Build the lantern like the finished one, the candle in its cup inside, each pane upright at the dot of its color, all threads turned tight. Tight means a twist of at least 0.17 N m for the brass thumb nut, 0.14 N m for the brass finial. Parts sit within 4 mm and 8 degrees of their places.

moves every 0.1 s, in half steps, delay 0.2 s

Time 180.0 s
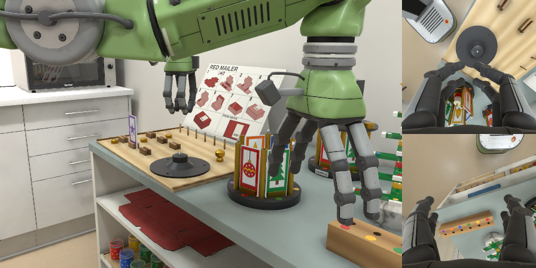C515 R537543354500600500467500594126t518426647i518574647m482574647r482426647e462493352 L486540480501600499536500593015t518515646i518485647m482485646r482516646e416497452

L430494586502534499500
L430496586502534499500
L432496586503534501500e494496521
L432496586501530502500e498492528
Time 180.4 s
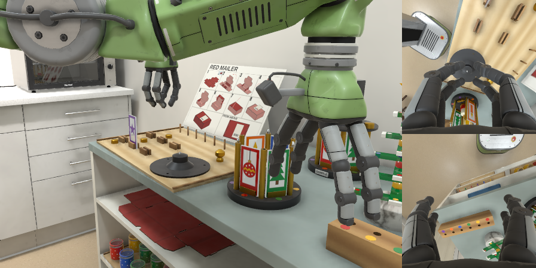C515 R538543354500600500467500594126t518426647i518574647m482574647r482426647e462493352 L471539499501600499559500581015t518515646i518485647m482485646r482516646e412499455

L432496586501528502500e499494532
L434496585503522501500e500496535
L439496580502516499500e499492536
L447514567502510499500e497502530
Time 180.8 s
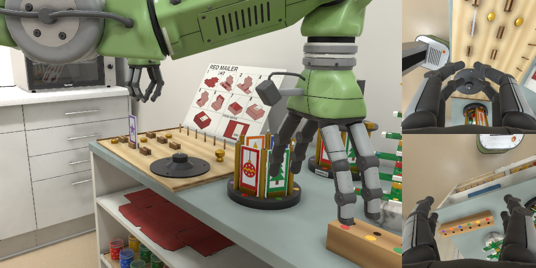C515 R538543354500600500467500594126t518426647i518574647m482574647r482426647e461492352 L457539518500600499576501564015t518515646i518485647m482485646r482516646e411499461

L459532550
L477542528
L492538509503500501500
L499524498
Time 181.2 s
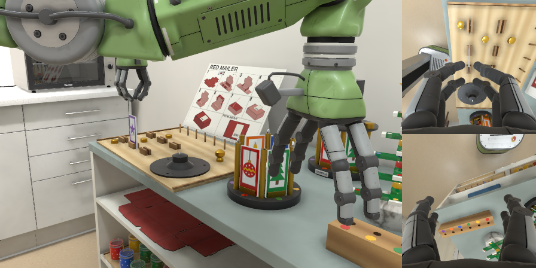C515 R538543354500600500467500594126t518426647i518574647m482574647r482426647e461493352 L445542532501600499582500558015t518515646i518485647m482485646r482516646e410499467

hold
hold
hold
hold
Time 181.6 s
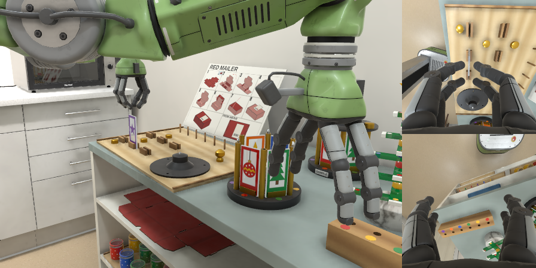C515 R538543354500600500467500594126t518426647i518574647m482574647r482426647e462493353 L445548534500600500582500558015t518515646i518485647m482485646r482516646e410503467

hold
L499500498
L499500496
hold
hold
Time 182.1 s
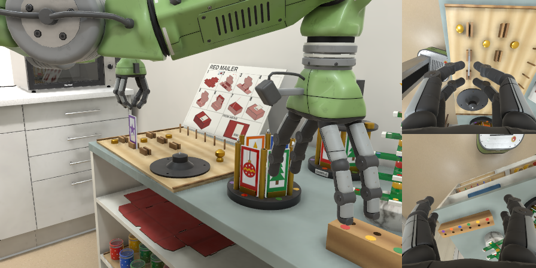C515 R538543354500600500467500594126t518426647i518574647m482574647r482426647e462493353 L445548534500600500582500558015t518515646i518485647m482485646r482516646e410503467

hold
L497510499
L496522499
L496534501
L498540501
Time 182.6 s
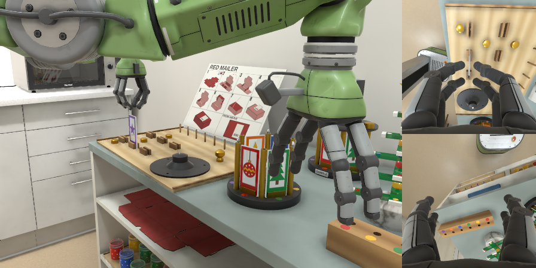C515 R538543354500600500467500594126t518426647i518574647m482574647r482426647e462493353 L445549533500600500582500558015t518515646i518485647m482485646r482516646e410503467

L497536499
L497528499
L497516499
hold
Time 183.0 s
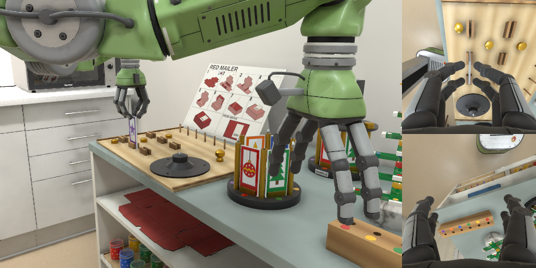C515 R538543354500600500467500594126t518426647i518574647m482574647r482426647e462493353 L444557534500600500582500558015t518515646i518485647m482485646r482516646e409507466

hold
Lt500498500i500503500m500502500r500498500
Lt500496500i500505500m500505500r500496500
Li500505500r500496500
Lt500496500i500505500m500505500r500496500
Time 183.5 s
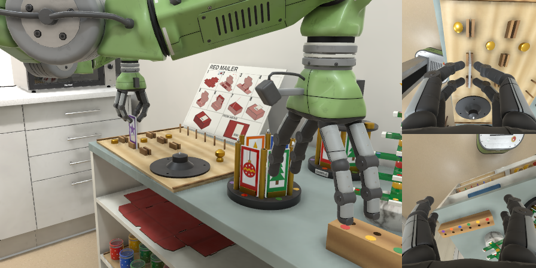C515 R538543354500600500467500594126t518426647i518574647m482574647r482426647e462493353 L444559534500600500582500558014t518515646i518485647m482485646r482516646e409508466

Lt500496500i500505500m500505500r500496500
Lt500496500i500505500m500505500r500496500
Lt500496500i500505500m500505500r500496500
Lt500499500i500502499m500501500r500499500
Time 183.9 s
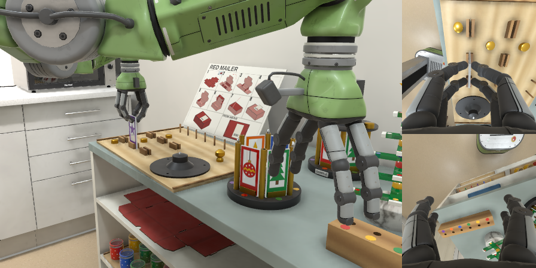C515 R538543354500600500467500594126t518426647i518574647m482574647r482426647e462493353 L444559534500600500582500558004t518510646i518491647m482491647r482511646e409508466

Lt500495497i500509495m500508496r500492496
Lt500490494i500516491m500515491r500485492
L499496498t500486493i500520489m500520489r500480490
L499474498t500487494i500519490m500518490r500482491
L497452499m500518491
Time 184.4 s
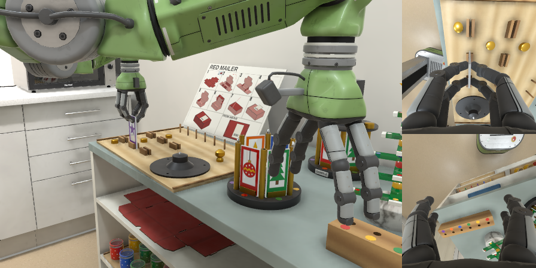C515 R538543354500600500467500594126t518426647i518574647m482574647r482426647e462493353 L444559533500600500582500558000t518509646i518493647m482493647r482509646e409508466

L497438499
L499436498
L499442498
L497454499
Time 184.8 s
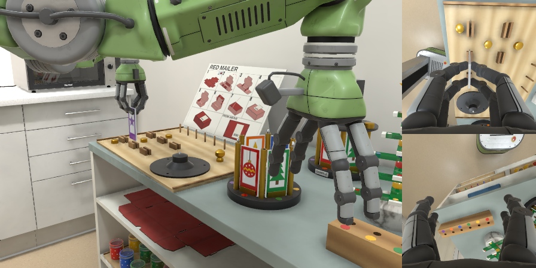C515 R538543354500600500467500594126t518426647i518574647m482574647r482426647e461493353 L444550533500600500582500558000t518508646i518493646m482494646r482508646e409504466

L498472501
hold
hold
hold
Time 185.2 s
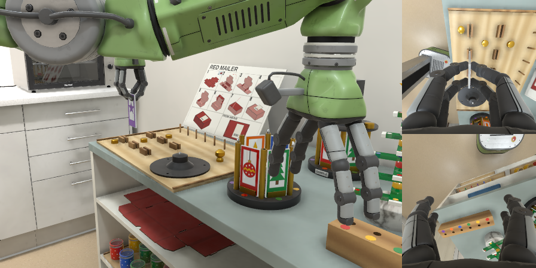C515 R538543354500600500467500594126t518426647i518574647m482574647r482426647e462493353 L444541533500600500582500558000t518508646i518493646m482494646r482508646e410499467

B503501500
B514504500
B526508501
B534511501
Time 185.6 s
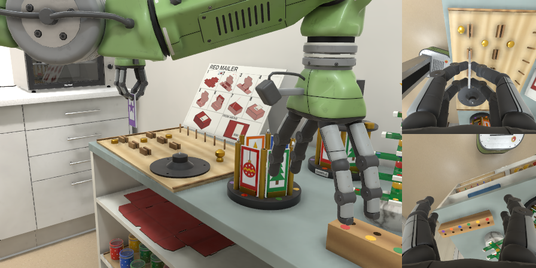C515 R538543354500600500467500594126t518426647i518574647m482574647r482426647e462493353 L444541534500600500582500558000t518508646i518493646m482494646r482508646e410499468

B532510501
B523507501
hold
hold
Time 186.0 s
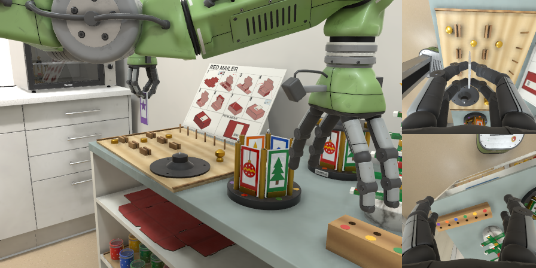C515 R549543363500600500466500594126t518426647i518574647m482574647r482426647e473493361 L455541542500600500581500558000t518508646i518493646m482494646r482508646e421499476

hold
hold
hold
hold
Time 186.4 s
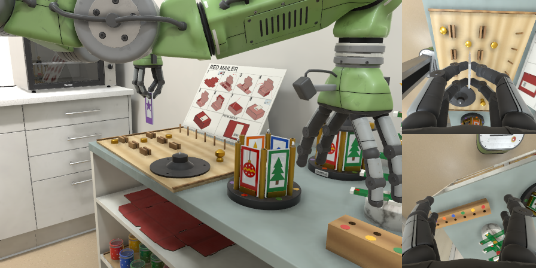C515 R550542364500600500466500594126t518426647i518574647m482574647r482426647e473492362 L456540543500600500581500558000t518508646i518493646m482494646r482508646e422499476

hold
hold
hold
hold
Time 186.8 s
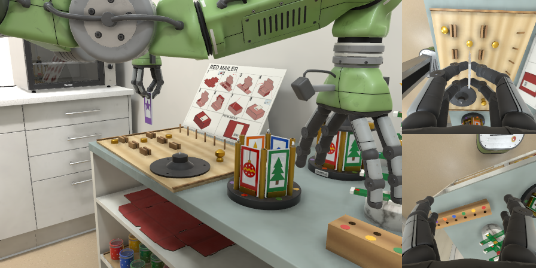C515 R551543364500600500466500594126t518426647i518574647m482574647r482426647e474493362 L457541543500600500581500558000t518508646i518493646m482494646r482508646e423499477

L511492503
R499500498 L536492516
L565488526500502500500
L587486530500506500500
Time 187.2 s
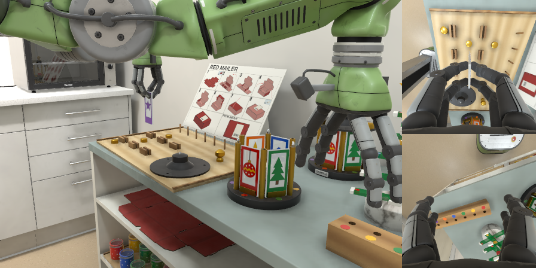C515 R550542364500600500466500594126t518426647i518574647m482574647r482426647e474493362 L456540543500600500581500558000t518508646i518493646m482494646r482508646e423498478

L599482528500508500500
R497498499 L600480519502510499500
L599478507501514497500
L599478497501516497500
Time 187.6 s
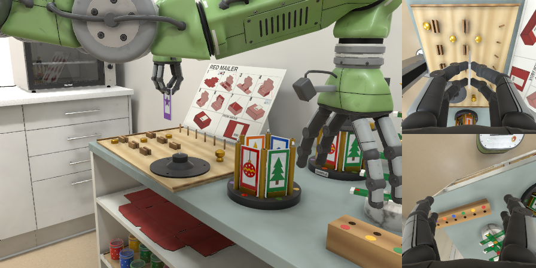C515 R551543364500600500466500594126t518426647i518574647m482574647r482426647e475493362 L472538549499600499583501556000t518508646i518493646m482494646r482508646e433493488

L603478487501518497500
L602478479501520497500
L599480469502520499500
L598480459502518499500
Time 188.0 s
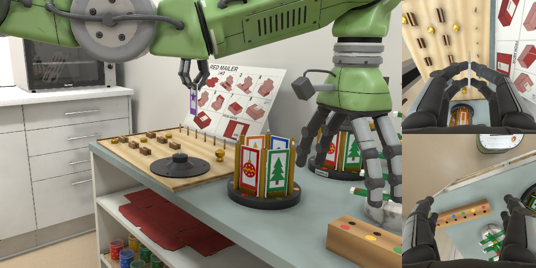C515 R550543364500600500466500594126t518426647i518574647m482574647r482426647e474493362 L498534550499600499589501545000t518508646i518493646m482494646r482508646e447487495

L591480449501518497500
L586478440499520498500
L577478432499520498500
L571478426501518497500
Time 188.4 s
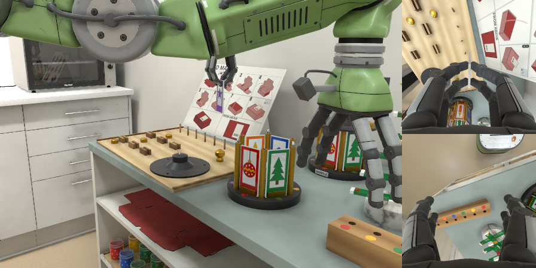C515 R551543364500600500466500594126t518426647i518574647m482574647r482426647e474493362 L519530542499600500595501532000t518508646i518493646m482494646r482508646e460480494

L563480418501518497500t500487494i500518491r500482491
L556480411499518498500
L546480404499520498500
L534480401500520500500
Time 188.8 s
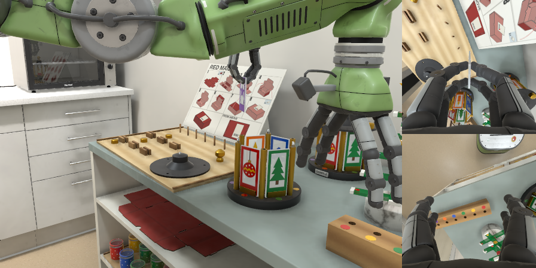C515 R551543364500600500466500594126t518426647i518574647m482574647r482426647e474493362 L536526526500600501598500518000t518508646i518493646m482494646r482508646e470476488

L523480399500518500500
L516480395498518501500
L503480394498518501500
L493480395498520501500
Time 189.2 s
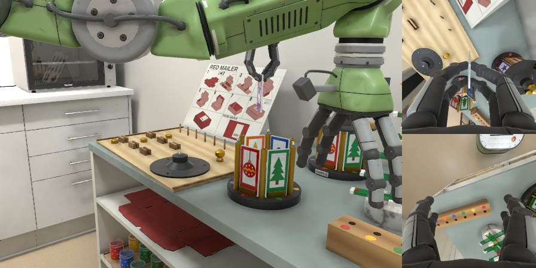C515 R551543364500600500466500594126t518426647i518574647m482574647r482426647e474492362 L544522508500600501600500505000t518508646i518493646m482494646r482508646e473474478

L483480396498520501500
L473480399500518500500
L462480403500516500500
L452480406498514501500
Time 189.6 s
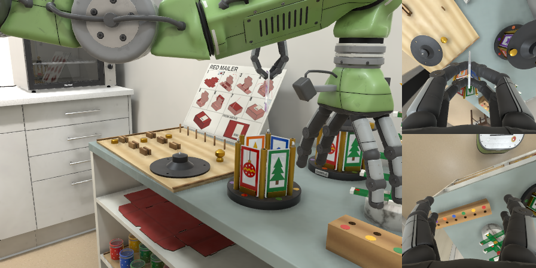C515 R551543364500600500466500594126t518426647i518574647m482574647r482426647e474492362 L544517482500600500599500488000t518508646i518493646m482494646r482508646e471474467

L443482411498512501500
L437484417498508501500
L439494431499504503500
Re503498501 L446508448499502503500e461516483
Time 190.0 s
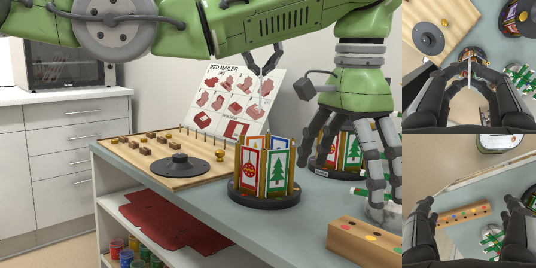C515 R551543364500600500466500594126t518426647i518574647m482574647r482426647e474492362 L535513461501600501597499478000t518508646i518493646m482494646r482508646e461474457

L464526471
L482540491
L496540499
L498532501
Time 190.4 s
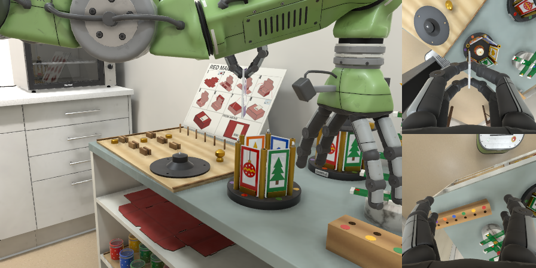C515 R551543364500600500466500594126t518426647i518574647m482574647r482426647e474492362 L525514449501600501597499475000t518508646i518493646m482494646r482508646e451477452

L496516501
L496504501
hold
hold
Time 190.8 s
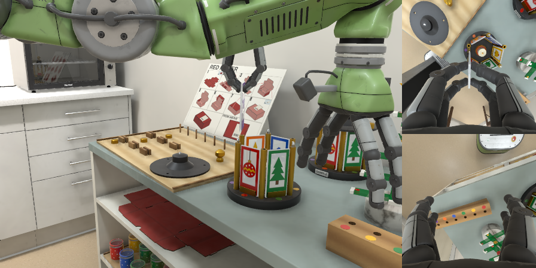C515 R551543364500600500466500594126t518426647i518574647m482574647r482426647e474492362 L524522449500600500597500475000t518508646i518493646m482494646r482508646e450482452

hold
hold
L497498503
L497498503
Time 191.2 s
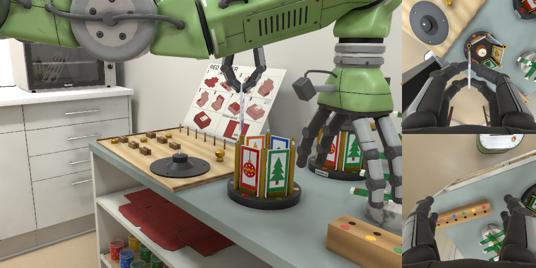C515 R551543364500600500466500594126t518426647i518574647m482574647r482426647e474492362 L524522449500600500597500475000t518508646i518493646m482494646r482508646e450482452

hold
hold
L497514503500502500500
L497534503501504502500
L497556503
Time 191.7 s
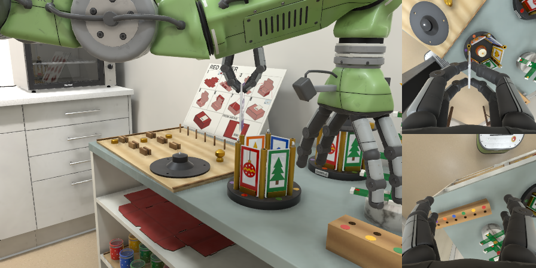C515 R551543364500600500466500594126t518426647i518574647m482574647r482426647e474492362 L524522449500600500597500476000t518508646i518493646m482494646r482508646e450482453

L496572501
L496582501
L496582501
L496570501
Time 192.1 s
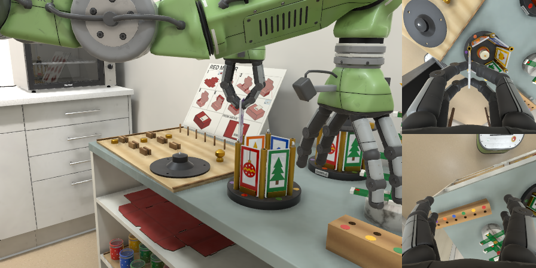C515 R551543364500600500466500594126t518426647i518574647m482574647r482426647e474492362 L524534449499600501597501474000t518508646i518493646m482494646r482508646e450489453

L496556501
L498536501
L497522499499500498500
L497514499
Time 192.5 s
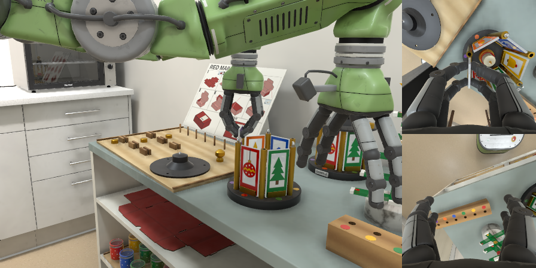C515 R551543364500600500466500594126t518426647i518574647m482574647r482426647e474492362 L524549449499600501596502474000t518508646i518493646m482494646r482508646e448498453

L496514501
L496514501
L498512501
L498506501
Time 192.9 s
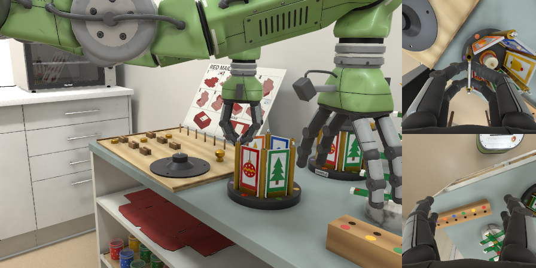C515 R551543364500600500466500594126t518426647i518574647m482574647r482426647e474492362 L524553449499600500596501474000t518508646i518493646m482494646r482508646e448500453

hold
hold
hold
Lt500493497i500509496m500509496r500490496
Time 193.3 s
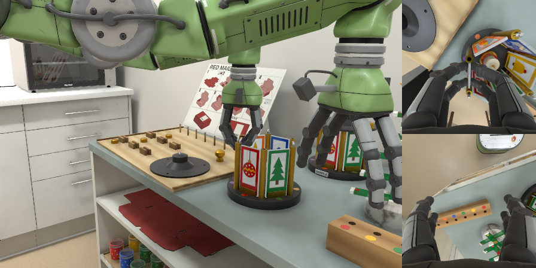C515 R551543364500600500466500594126t518426647i518574647m482574647r482426647e474492362 L524556449499600500596501474000t518508646i518493646m482494646r482508646e447501453

Lt500501500i500501500m500501500r500499500
Li500499500m500499500r500501500
Lt500502500i500499500m500499500r500502500
Li500498499m500498499r500502499
Lt500502500i500497500m500498500r500502500
Lt500508500i500490500m500490500r500508500
Lt500514500i500485500m500485500r500514500
Lt500517500i500482500m500482500r500517500
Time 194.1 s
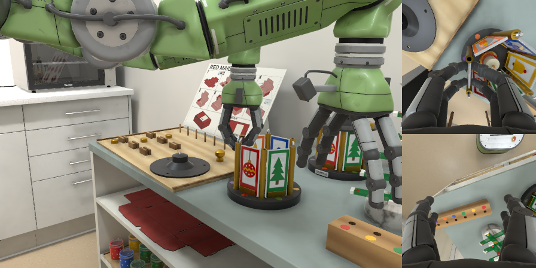C515 R551543364500600500466500594126t518426647i518574647m482574647r482426647e474492362 L524556449499600500596501474004t518511646i518490646m482491646r482511646e447501453

hold
hold
Lm500496500
L498490501
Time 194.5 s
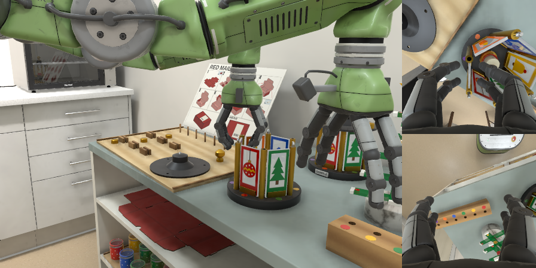C515 R551543364500600500466500594126t518426647i518574647m482574647r482426647e474492362 L524556449499600500596501474038t518527646i518473646m482474646r482527646e447501453

L498474501
L498460501
L496454501499500498500
L496454501
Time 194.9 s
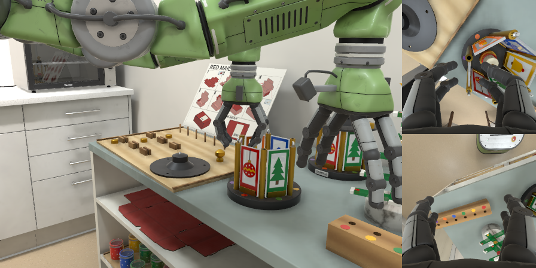C515 R551543364500600500466500594126t518426647i518574647m482574647r482426647e474492362 L524553449499600500596501474043t518529646i518470647m482470646r482529646e448500453

L496462501
L498476501
hold
hold
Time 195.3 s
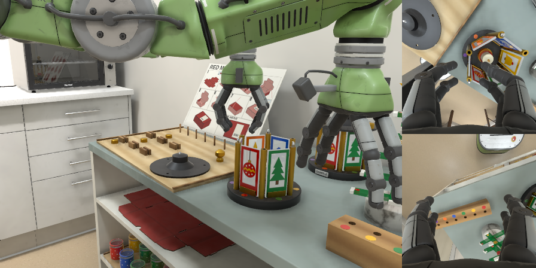C515 R551543364500600500466500594126t518426647i518574647m482574647r482426647e474492362 L524544449500600500596500474043t518529646i518470647m482470646r482529646e448496453

hold
B500500505
L496498501 B499500519
B497500537
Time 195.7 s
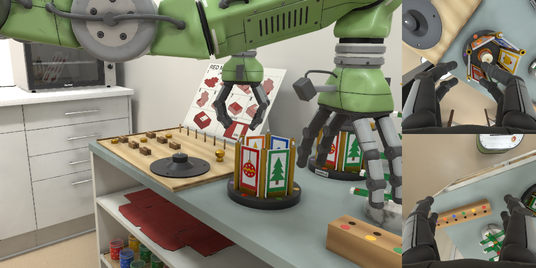C515 R551543364500600500466500594126t518426647i518574647m482574647r482426647e474492362 L524543449500600500596500474043t518529646i518470647m482470646r482529646e448495453

B495500550
B495501554
B496501549
B497500535
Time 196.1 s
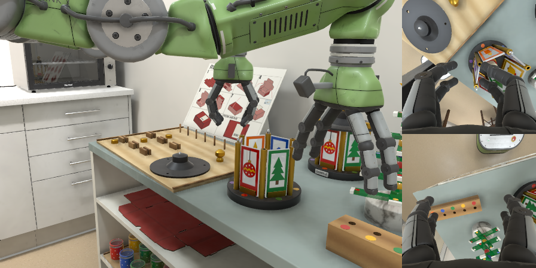C515 R553543374500600500459500591126t518426647i518574647m482574647r482426647e477492368 L519543457500600500598500481043t518529646i518470647m482470646r482529646e442495456

B498500516
hold
hold
hold
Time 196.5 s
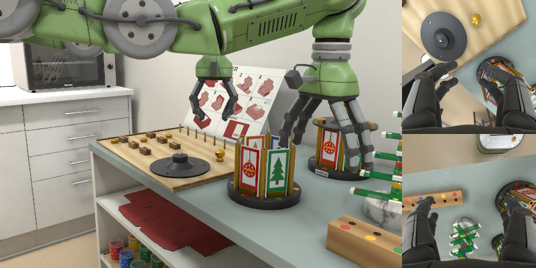C515 R552542394500600500448500585126t518426647i518574647m482574647r482426647e479492376 L509543472500600500600500494043t518529646i518470647m482470646r482529646e434495459

hold
hold
L482506510500494500500
L468512518500488500500
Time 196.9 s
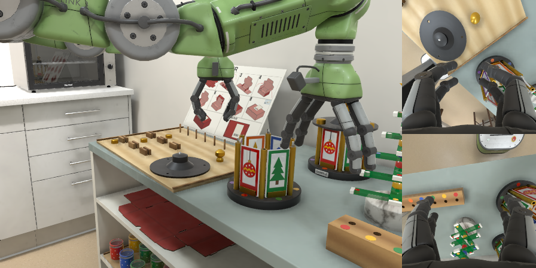C515 R553543392500600500448500585126t518426647i518574647m482574647r482426647e479492375 L510543471500600500600500494043t518529646i518470647m482470646r482529646e434495459

L463516522500478500500
L463516522500468500500
L463516522500464500500
L463518522500464500500
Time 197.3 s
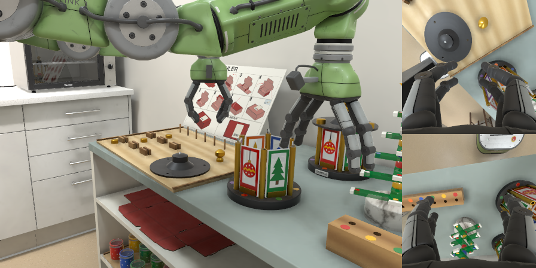C515 R553543393500600500448500585126t518426647i518574647m482574647r482426647e478492376 L504546474500600500600500503043t518529646i518470647m482470646r482529646e430497459

L463518522500464500500
L465516521500464500500
L463518522500464500500
L463522522500466500500
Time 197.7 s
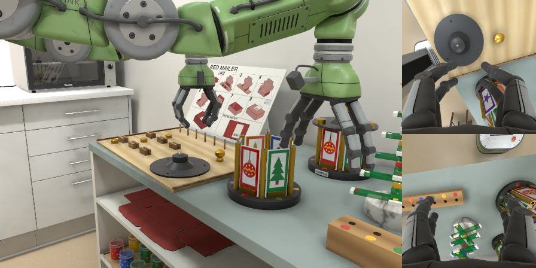C515 R553543393500600500448500585126t518426647i518574647m482574647r482426647e479492376 L498549478500600500596500527043t518529646i518470647m482470646r482529646e423499460

L463536522500474500500
L464552519501482502500
L477552513501490502500
L491544505
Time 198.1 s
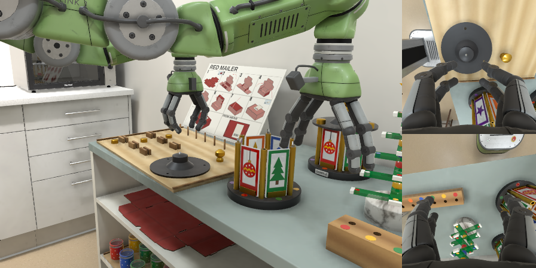C515 R553543393500600500448500585126t518426647i518574647m482574647r482426647e479492376 L489555484500600500585500553043t518529646i518470647m482470646r482529646e416501459

L498524501
hold
hold
hold
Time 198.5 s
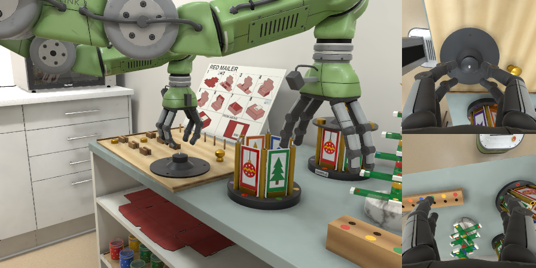C515 R553543393500600500448500585126t518426647i518574647m482574647r482426647e479492376 L486565485499600500583501556043t518529646i518470647m482470646r482529646e414505459

hold
hold
L497500499
hold
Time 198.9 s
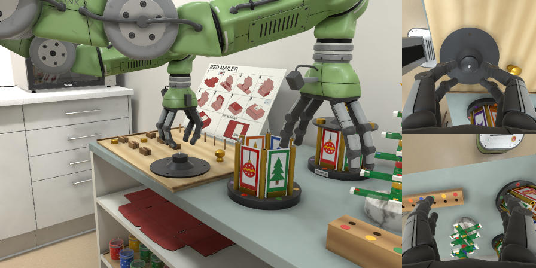C515 R553543393500600500448500585126t518426647i518574647m482574647r482426647e479492376 L486564485500600500583501556043t518529646i518470647m482470646r482529646e414505459

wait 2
L497510499
L498522501
L496532501
L496538501
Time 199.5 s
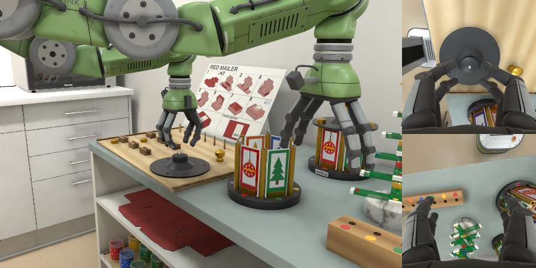C515 R553543393500600500448500585126t518426647i518574647m482574647r482426647e479492376 L486566485499600500583501556043t518529646i518470647m482470646r482529646e414505459

L498538501
L498530501501500497500
L497516499
hold
